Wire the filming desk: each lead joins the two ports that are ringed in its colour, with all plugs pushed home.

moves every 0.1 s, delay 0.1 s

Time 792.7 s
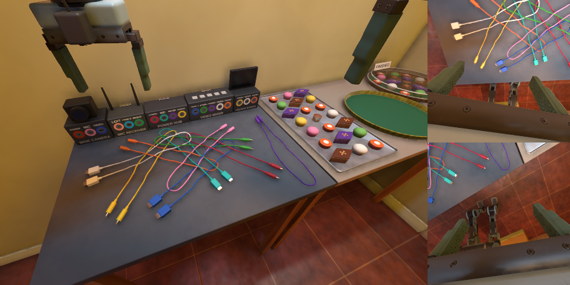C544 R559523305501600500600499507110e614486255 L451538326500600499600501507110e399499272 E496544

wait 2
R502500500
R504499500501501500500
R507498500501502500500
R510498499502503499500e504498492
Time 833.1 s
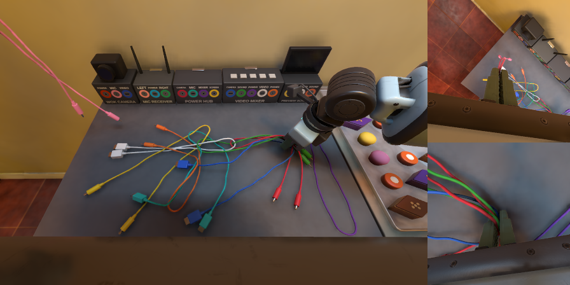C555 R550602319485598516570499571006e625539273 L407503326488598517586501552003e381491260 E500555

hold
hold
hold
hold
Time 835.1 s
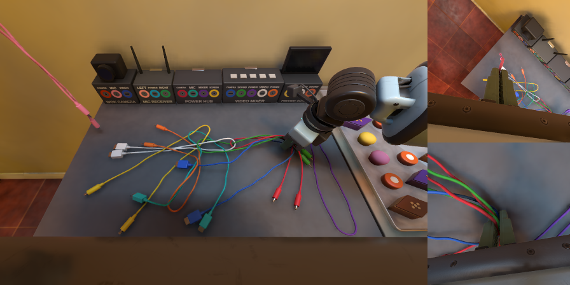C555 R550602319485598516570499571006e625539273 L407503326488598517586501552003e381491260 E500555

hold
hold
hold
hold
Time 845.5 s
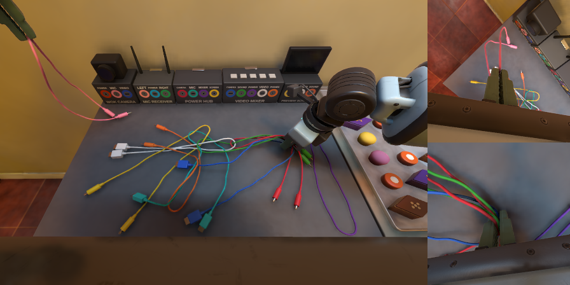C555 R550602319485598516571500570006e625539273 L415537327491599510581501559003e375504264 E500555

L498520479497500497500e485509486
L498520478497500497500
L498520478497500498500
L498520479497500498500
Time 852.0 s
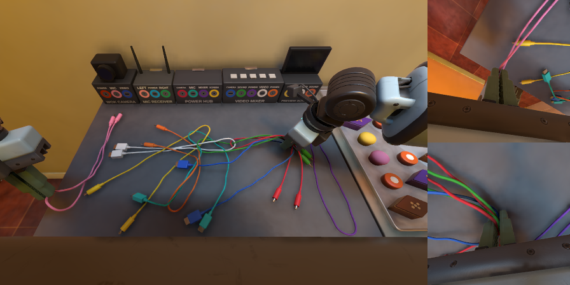C555 R550602319485598516571500570006e625539273 L417585272513595471590501544003e354533232 E500555

L498531476498500499500
L498532480498500499500
L499527488
L499521495500500500513
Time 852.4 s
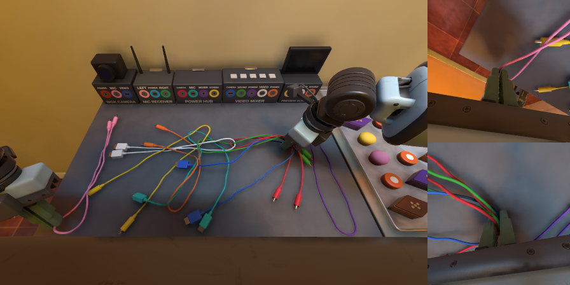C555 R550602319485598516571499570006e625539273 L416598262515594468590500544003e353538226 E500555

L499512499
hold
L500500501500500500500
L500499501
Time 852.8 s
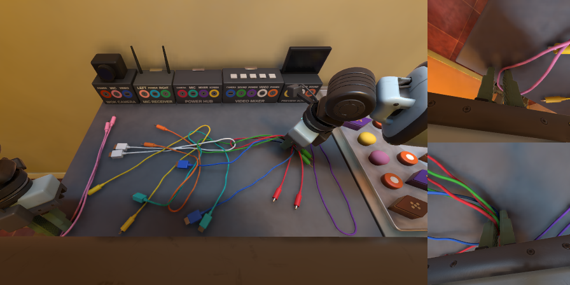C555 R550602319485598516571499570006e625539273 L416602261515594469590500544016e353538226 E500555

L500493505
L500484510
L500470515
L500459519
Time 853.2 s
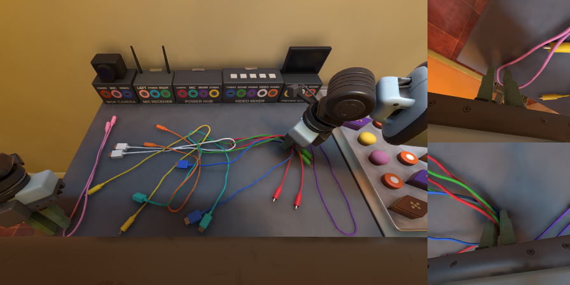C555 R550602319485598516571499570006e625539273 L416598264515594468590500544016e353536228 E500555

L499455525504503502500
L497457531509506504509e505481519
L495464536516511506500e506480516
L494472539522515508500
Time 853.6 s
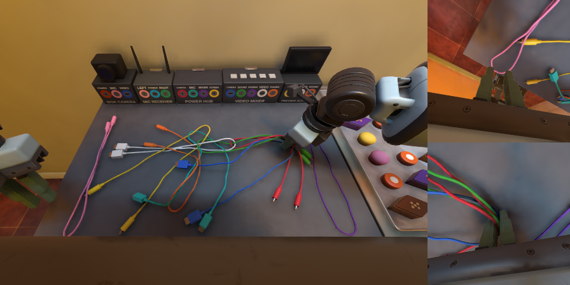C555 R550602319485598516571499570006e625539273 L415580276510597477592500538025e354530236 E500555

L495476540526517508500
L496475540527517506500
L496475539526516504500
L496476537524515503500
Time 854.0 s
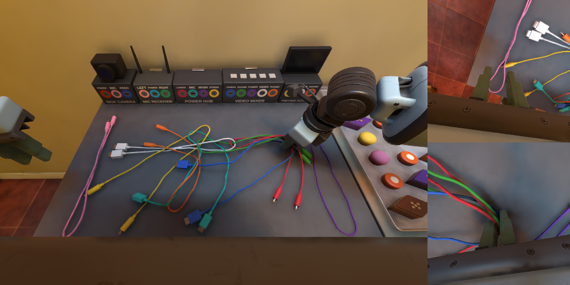C555 R550602319485598516571499570006e625539273 L412569293498599513599500514025e355526236 E500555

L497480530517510502500
L498486521509505500500
L499493511
L500498504
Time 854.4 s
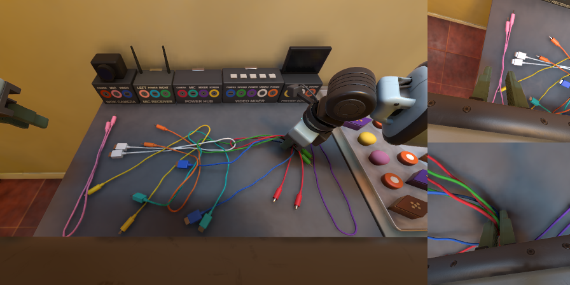C555 R550602319485598516571499570006e625539273 L411561305500594534600500501025e355526236 E500555

hold
hold
hold
R495501500499492499500
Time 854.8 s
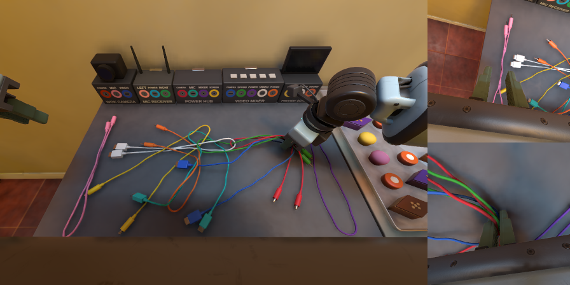C555 R550602319485598516571499570006e625539273 L411561305500594534600500501025e355526236 E500555

R490503499498484498500
R488504499498481497500
R489504499498483497514
R493502499499489498500
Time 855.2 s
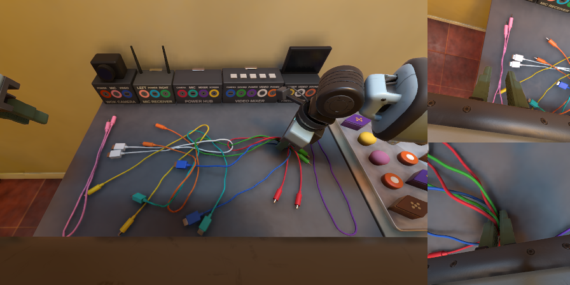C555 R545603319485599509552500586009e621539277 L411561305500594534600500501025e355526236 E500555

hold
R500500500
R500499500
R501492500
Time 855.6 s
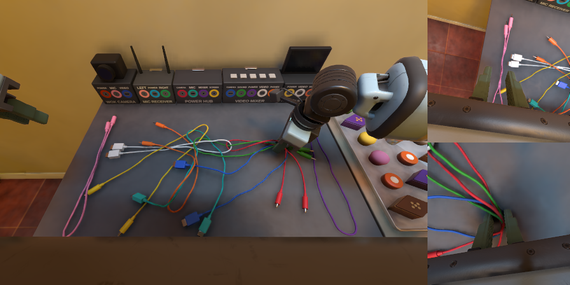C555 R545603319486599509548499588020e620539278 L411561305500594534600500501025e355526236 E500555

R503482499
R505469497e506484494
R509459495500501500500e508480491
R518457493500507501500e516483482
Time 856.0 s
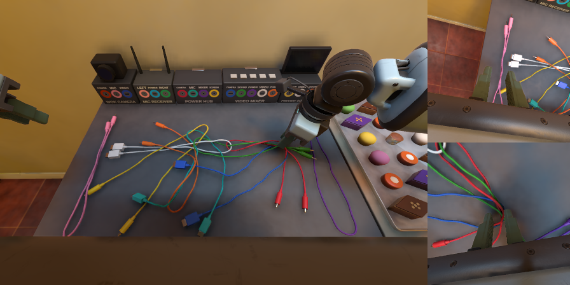C555 R548589317485599509550499587020e622534275 L411561305500594534600500501025e355526236 E500555

R527462491501515502500e521487474
R532469490502523503500e525490467
R533476491503528504506
R532480491503530504500
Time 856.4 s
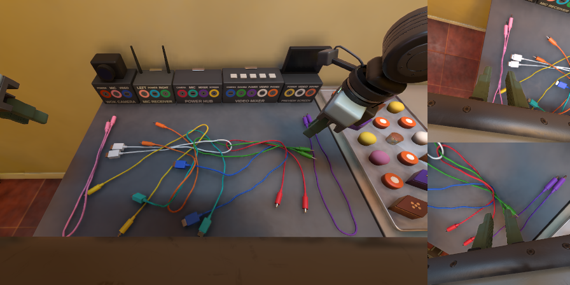C555 R560577314485597517573500568021e632529262 L411561305500594534600500501025e355526236 E500555

R532480492504531503500
R533480491504531502500
R534480491505531502500
R535480491505529501500
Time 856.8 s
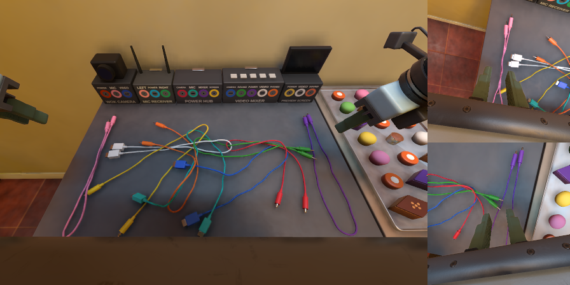C555 R576567309493595530597500523026e639529249 L411561305500594534600500501025e355526236 E500555

R534480491504526501500
R527484493502517500500
R519489495501508500500
R510494497 L500500500
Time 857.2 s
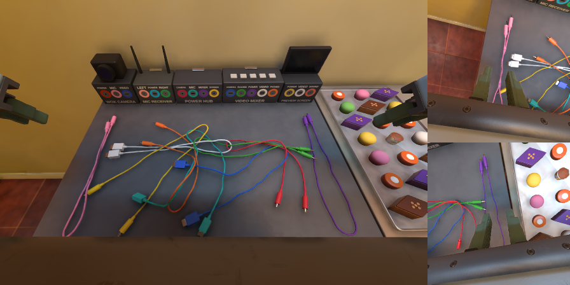C555 R586561307499594534600500501026e642530239 L411561305500594534600500501025e355526236 E500555

hold
hold
hold
hold
R492502502500500500504
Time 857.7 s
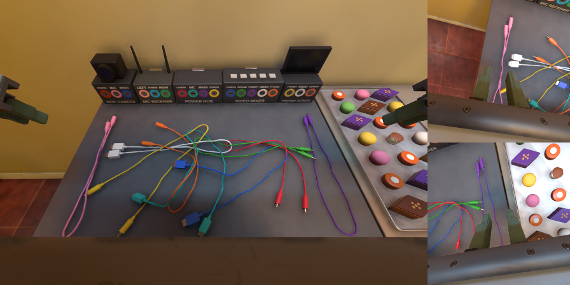C555 R586561306499594534600500501026e642530239 L411561305500594534600500501025e355526236 E500555

R481504503500499500500
R467507506500496500500e491491526
R455509508500492500500e486489536
R446510509500486500500e481488542
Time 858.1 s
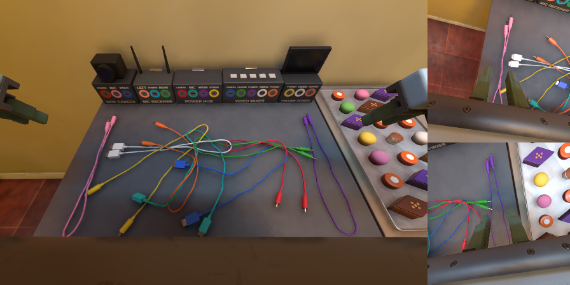C555 R573563309497594534600500507030e638527249 L411561305500594534600500501025e355526236 E500555

R441512509500480500500
R439512510500477500500
R438513510500476500500
R438512509500475501500
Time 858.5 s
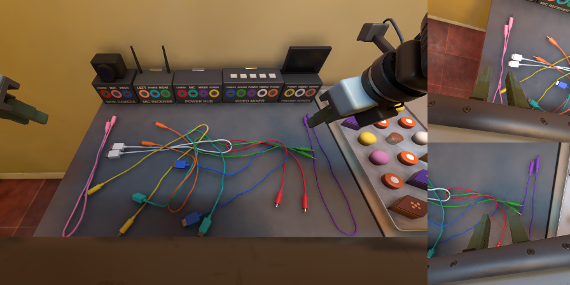C555 R548569313488594531592499538030e626525269 L411561305500594534600500501025e355526236 E500555

R439512505500475501500e464500539
R442512493501476500500e467498533
R445512479501476500500
R450512466500476501500
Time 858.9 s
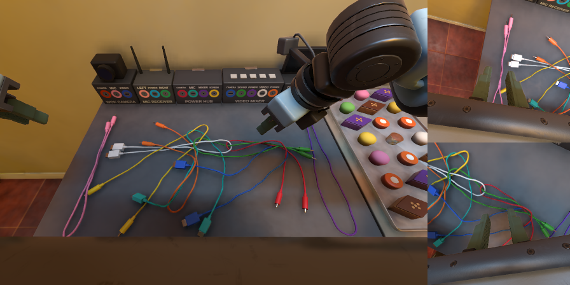C555 R520575308476594524569499572030e611525284 L411561305500594534600500501025e355526236 E500555

R455511458500476501500
R457512455500476500500
R458511456500478500500e462500520
R460511459500483500500
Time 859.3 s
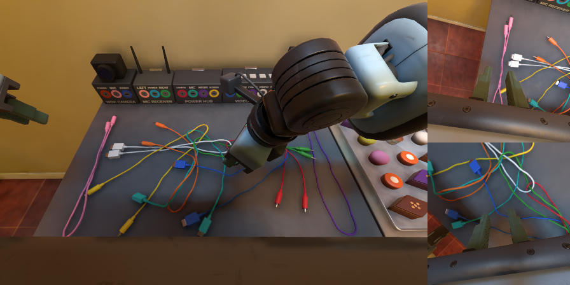C555 R501580289469594515542499591030e596527294 L411561305500594534600500501025e355526236 E500555

R465510463500489501500
R474508472499494501500
R483504483
R492502492
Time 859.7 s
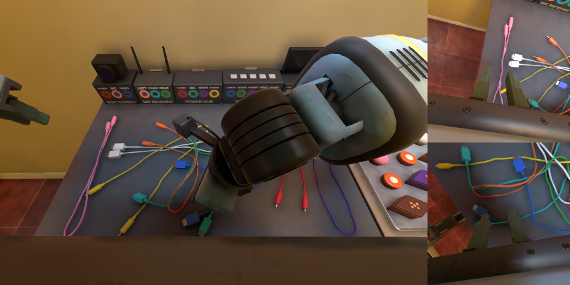C555 R492583279468594512535500594030e582528299 L411561305500594534600500501025e355526236 E500555

R498501497500500500500
hold
hold
B500502500
B500507500
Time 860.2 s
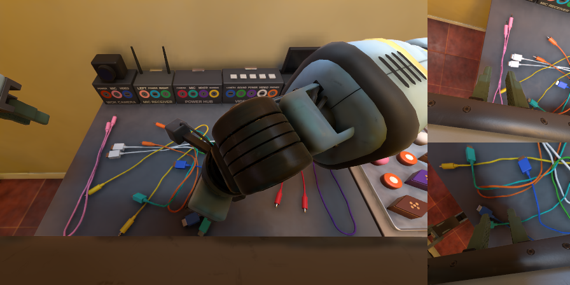C555 R491583279468594512535500594030e581528299 L411561305500594534600500501025e355526236 E500555

B500514501
B499521501
B499527502
B499531502
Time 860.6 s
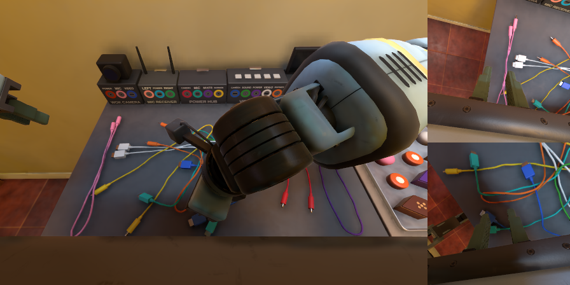C555 R491583279468594512535500594030e579528299 L411561305500594534600500501025e353526236 E500555

B500533502
B500533502
B499532502
B499529502
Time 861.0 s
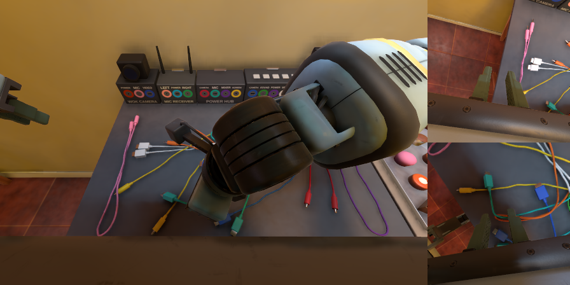C555 R491583279468594512535500594030e579528299 L412561305500594534600500501025e353526236 E500555

B500525501
B500518501
B500511500
hold
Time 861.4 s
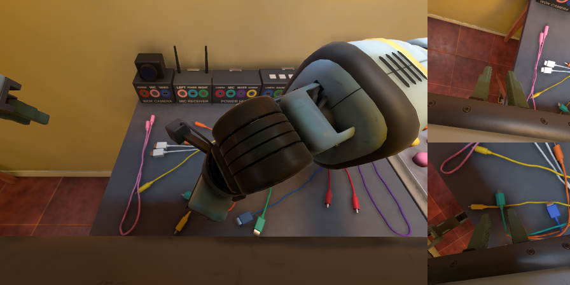C555 R491583279468594512535500594030e581528299 L412562305500594534600499501025e355526236 E500555

hold
hold
hold
hold
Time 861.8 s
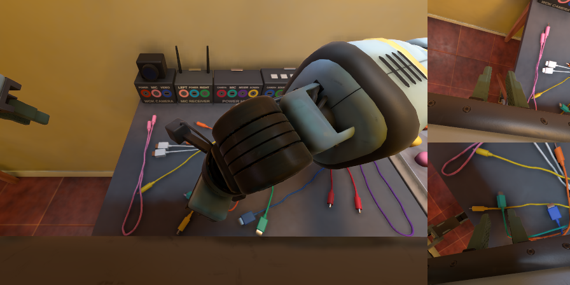C555 R491583279468594512535500594030e581528299 L411561305500594534600500501025e355526236 E500555

R498507502
R497515504
R496519504500501499500
R496516504
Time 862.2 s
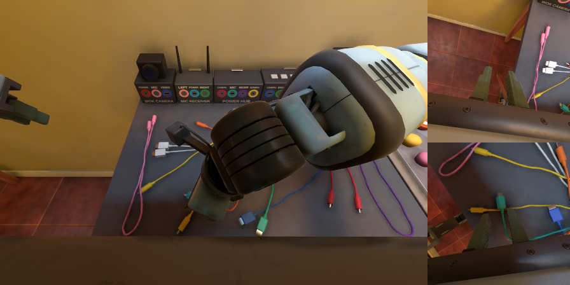C555 R490588280468594512535500594030e579532300 L411561305500594534600500501025e355526236 E500555

R497510502
hold
hold
hold
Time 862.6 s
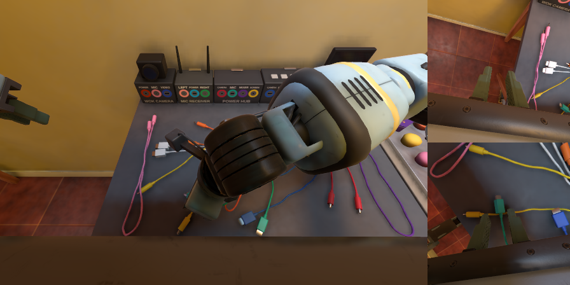C555 R489591280469594512535500594030e579533300 L411561305500594534600500501025e355526236 E500555

R500503502496501502497
R500507504491502504500
R500510505484503507500
R500511505479503509500
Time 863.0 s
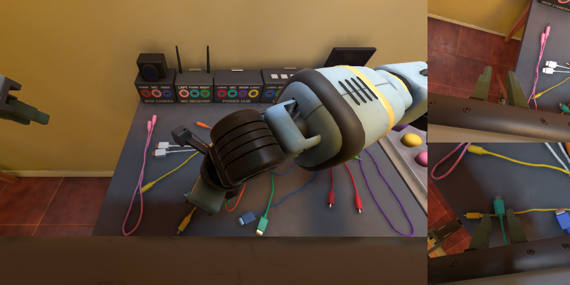C555 R489593282464593501537514592027e584539299 L411561305500594534600500501025e355526236 E500555

R497515504480503509500
R494517502486502507500e510524494
R493516500493501504500e501514498
R494512498498500501497
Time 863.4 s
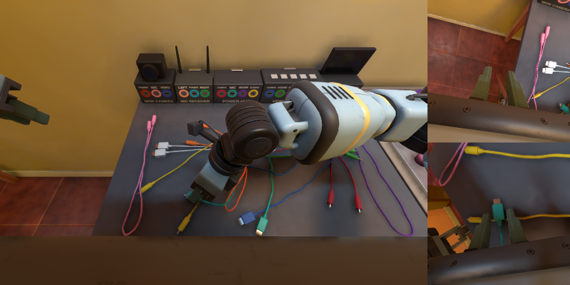C555 R487601282455587482538537585027e589549296 L411561305500594534600500501025e355526236 E500555

R497507498
R499501500500500500497
R500500500500500500497
hold
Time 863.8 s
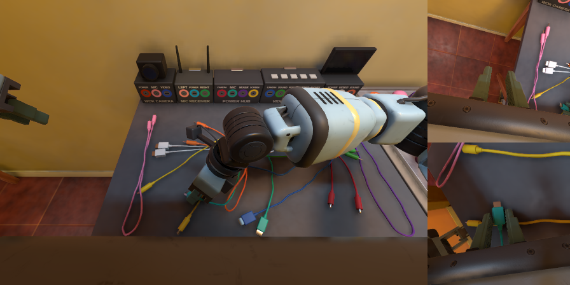C555 R486602282455587482537537585021e588550296 L411561305500594534600500501025e355526236 E500555

R500500500500500500497
hold
R500500500500500500497
hold
hold
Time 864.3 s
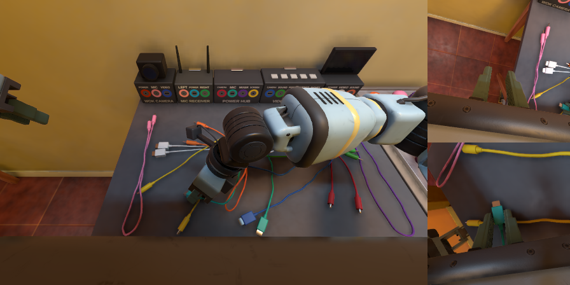C555 R486602282455587482537537585019e588550296 L411561305500594534600500501025e355526236 E500555

R500500500501500500500
R500500500507500497500
R500501500512500494500
R499503499515500493500
R500503499516500493500
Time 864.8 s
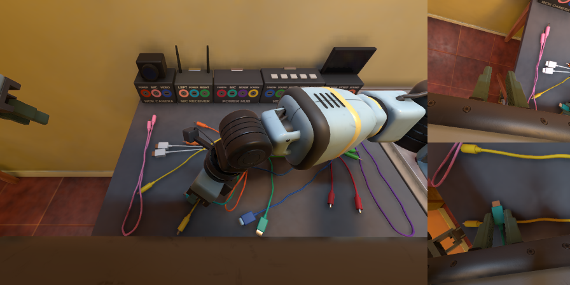C555 R486602282460591492539525589019e584546298 L411561305500594534600500501025e355526236 E500555

R500504499516500493500
R500504500514500494500
R500503500509500496500
R500503500
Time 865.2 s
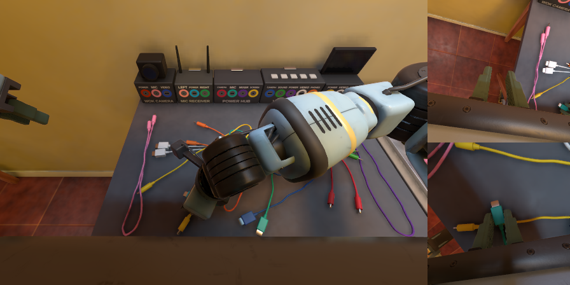C555 R486603282468594514540500592018e576542300 L411561305500594534600500501025e355526236 E500555

R500502500500500500497
hold
R500501500500500500497
hold
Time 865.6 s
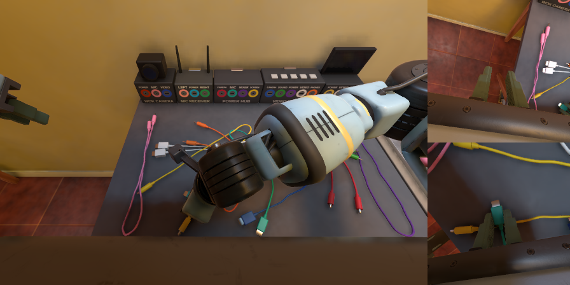C555 R486604282468594514540500592017e576542300 L411561305500594534600500501025e355526236 E500555

hold
hold
R500501500499500500491
R500501500499500500491
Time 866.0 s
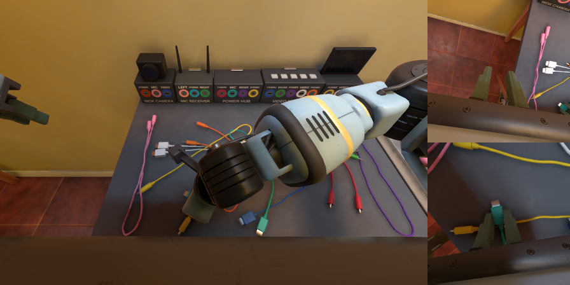C555 R486604282468594514540500591017e576542300 L411561305500594534600500501025e355526236 E500555

R500501500500500499492
hold
hold
hold
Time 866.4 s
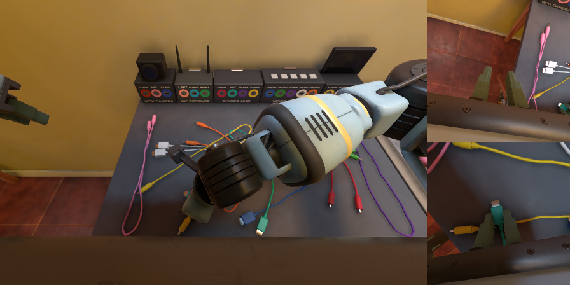C555 R486604282469594514540499591017e575542300 L411561305500594534600500501025e355526236 E500555

hold
R503496498500496500500
R505491496500490500500
R507488494500481500500e515486498
R508489492500474500500e517486497
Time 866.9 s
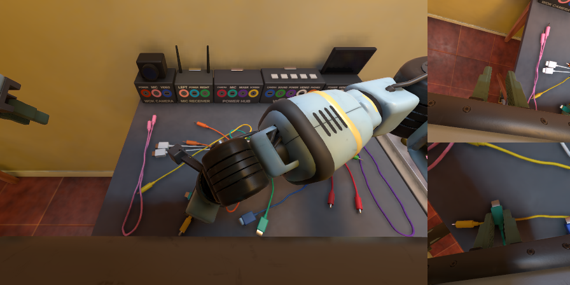C555 R488601280467594509526499597017e579539300 L411561305500594534600500501025e355526236 E500555

R510491491500470500500e518489496
R512494490500468500500e517494495
R514498489500467500500e515498495
R514502489500468500500e513500496
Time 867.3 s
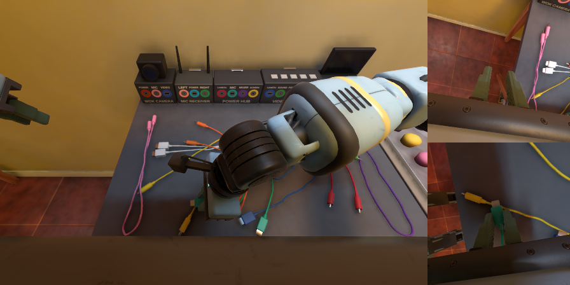C555 R493598276467594494480499598017e586536298 L411562305500594534600500501025e355526236 E500555

R512507490500471500500e510503498
R510509493500476500500e504506498
R508511495500485500500e505506499
R506511497500494500514
